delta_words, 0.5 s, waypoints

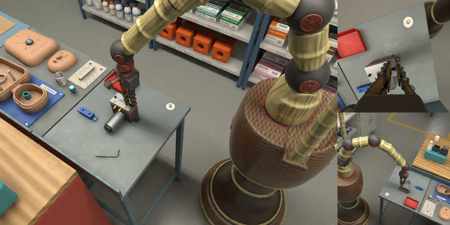R -162 901 705, 0 100 0, 68 0 -73, 14. Base. Camera 1017, 0 81 58, 100 1 0

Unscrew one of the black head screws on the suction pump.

R up 1 cw 6 close 9 B500500500
